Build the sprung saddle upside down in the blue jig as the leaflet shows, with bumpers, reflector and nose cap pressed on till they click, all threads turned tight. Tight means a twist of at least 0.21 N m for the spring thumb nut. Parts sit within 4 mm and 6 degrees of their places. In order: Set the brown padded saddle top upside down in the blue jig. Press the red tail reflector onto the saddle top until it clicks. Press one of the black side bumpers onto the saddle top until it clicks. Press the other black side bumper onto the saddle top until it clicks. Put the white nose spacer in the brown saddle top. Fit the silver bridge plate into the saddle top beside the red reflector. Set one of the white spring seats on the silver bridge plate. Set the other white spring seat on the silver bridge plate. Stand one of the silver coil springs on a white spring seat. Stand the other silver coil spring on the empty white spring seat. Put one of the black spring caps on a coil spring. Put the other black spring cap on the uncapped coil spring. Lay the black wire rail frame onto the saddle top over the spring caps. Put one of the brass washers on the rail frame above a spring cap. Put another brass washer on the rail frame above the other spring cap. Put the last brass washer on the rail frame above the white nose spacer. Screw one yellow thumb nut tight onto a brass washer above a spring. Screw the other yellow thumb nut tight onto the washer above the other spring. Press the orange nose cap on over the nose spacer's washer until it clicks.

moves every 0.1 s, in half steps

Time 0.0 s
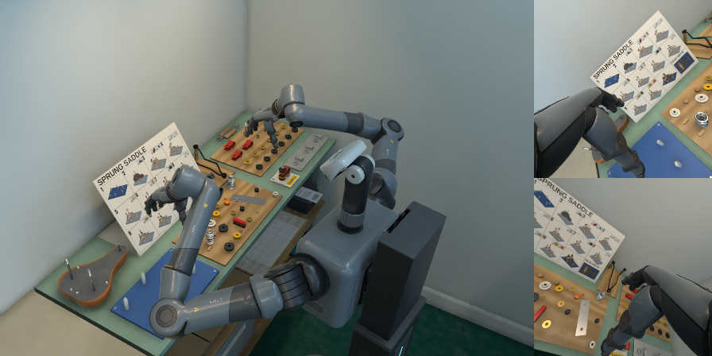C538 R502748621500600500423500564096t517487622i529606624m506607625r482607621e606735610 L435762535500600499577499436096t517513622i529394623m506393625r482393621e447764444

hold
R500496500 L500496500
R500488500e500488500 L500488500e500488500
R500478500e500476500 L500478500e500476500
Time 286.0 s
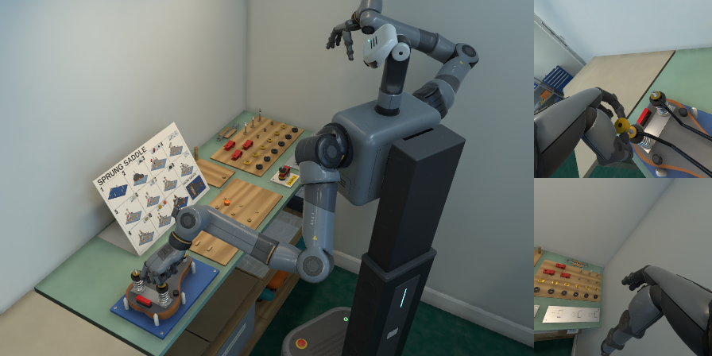C538 R573698695500600500447500585096t517487622i529606623m506607625r482607621e669685651 L431786492498600501579501561012t517474608i526436609m506455564r486457557e537754482

L500504500
hold
hold
L500506502502500498500
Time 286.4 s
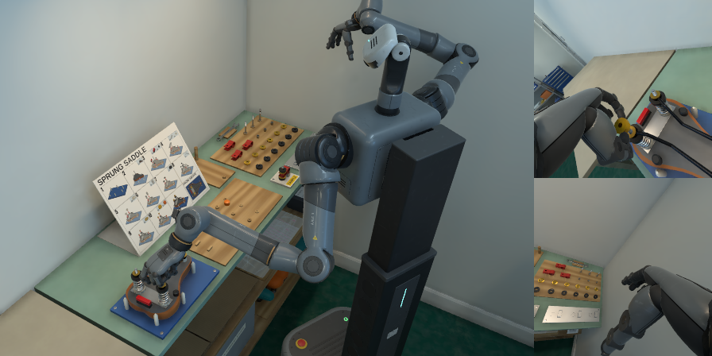C538 R573698695500600500447500585096t517487622i529606623m506607625r482607621e669685651 L431786492499600501579501561012t517474608i526436609m506455564r486457557e538754482

L500510502501500496500
L500510500
L500508500
L500506500
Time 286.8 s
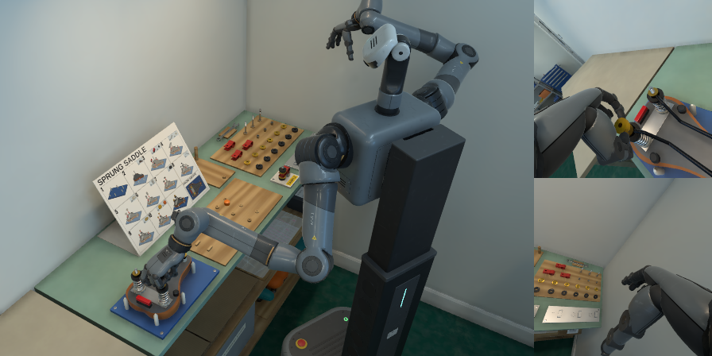C538 R573698695500600500447500585096t517487622i529606623m506607625r482607621e669685651 L431788493500600501580499561012t517474608i526436609m506455564r486457557e537755482

hold
hold
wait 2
L500504498
L500510498
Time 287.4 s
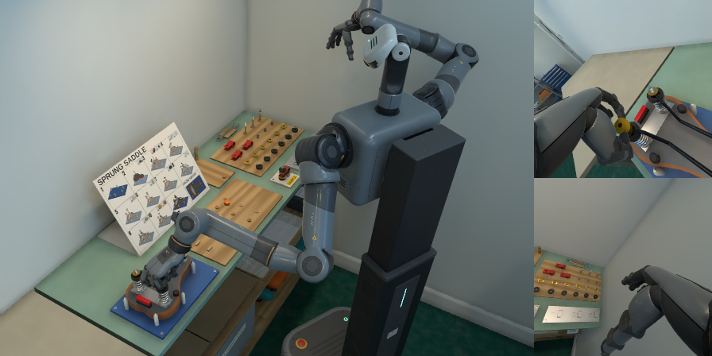C538 R573698695500600500447500585096t517487622i529606623m506607625r482607621e669685651 L431789492500600501579499561012t517474608i526436609m506455564r486457557e537755483

L500510500
L500508500
hold
L500504500
Li500505498
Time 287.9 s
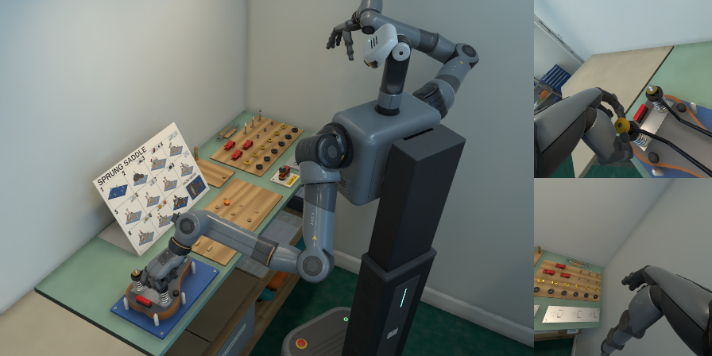C538 R574698695500600500447500585096t517487622i529606623m506607625r482607621e669685651 L431791493500600501580499561012t517474608i526436609m506455564r486457557e538755483

L500502500500508498500i500506498
L498502500500548498500t501495498e519466461
L498504500500592500500i500508497m500500499
L498502498502612500500t501493497
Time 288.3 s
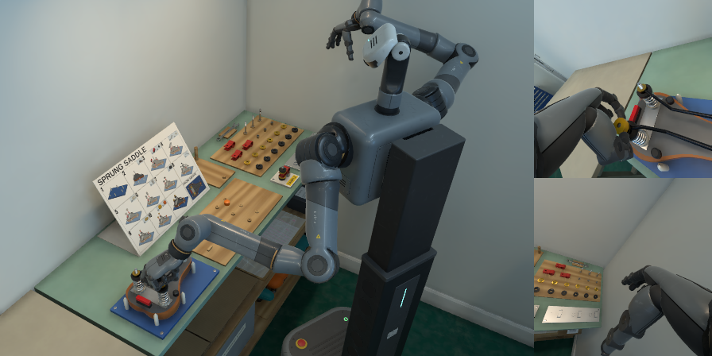C538 R574699695500600500447500585096t517487622i529606623m506607625r482607621e669685651 L431791493501600500596499530011t517474607i525437609m506455564r486457557e541748475

L498502498502616500500i499508497
L498502498502606500500t500492497i499509496
L498502498502596500500e455406450
L498502498502592500500e446440475
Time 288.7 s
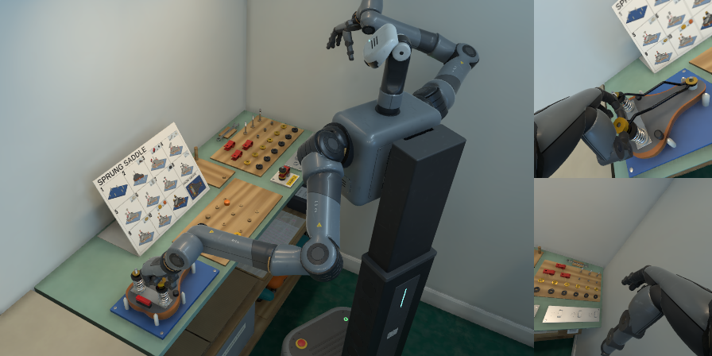C538 R574698695500600500447500585096t517487622i529606623m506607625r482607621e669685651 L431791493502600499588498452010t517473607i525437608m506455563r486457557e535726460

L496500499502592500500t501493498e447504507
L496500499502594500500e441544528
L498502500502604500500
L498502502502612500500
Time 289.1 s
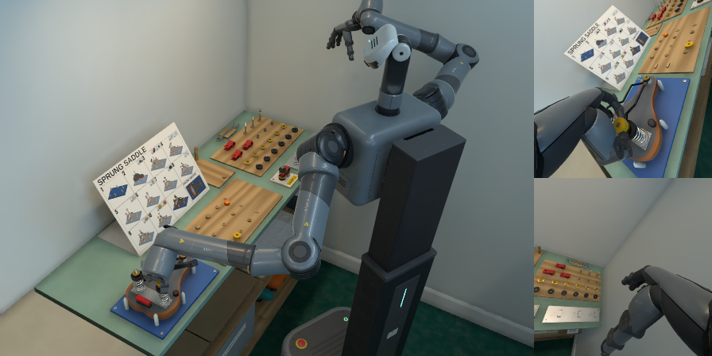C538 R574698695499600500447500585096t517487622i529606623m506607625r482607621e669685651 L431791493501600499534499406010t517472607i525437608m506455563r486457557e522729464

L499502504502616498500
L499500504500610498500t501495498i499507497e396474537
L498500502500570498500t501498499i500502499
L498500502500528500500t500501500i500499500
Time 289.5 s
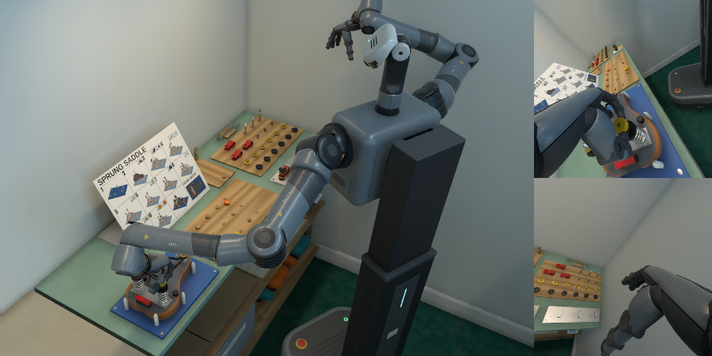C538 R573698695500600500447500585096t517487622i529606623m506607625r482607621e669685651 L431791493501600499463499407010t517473607i525436609m506455563r486457557e503725470

L500500502500508500500t500502500i500499500
L502500502t499503500i500499500
Lt500503500i500498500
Lt500505500i501494500m500500502r500501501
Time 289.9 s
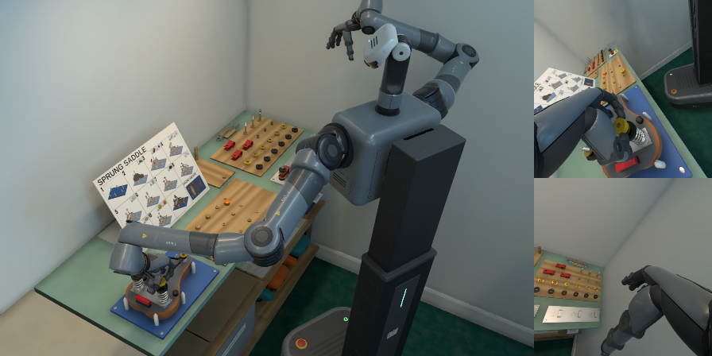C538 R574698695500600500447500585096t517487622i529606623m506607625r482607621e669685651 L431791493501600499460500408014t516476607i526435609m506455563r486457557e502725470

Lt501505501m500501505r500501505
Lt501502500m500502507r500503507
L498498500500478500500m500501508r500502507
L496496501500432500500m500500506r500501505e551506473
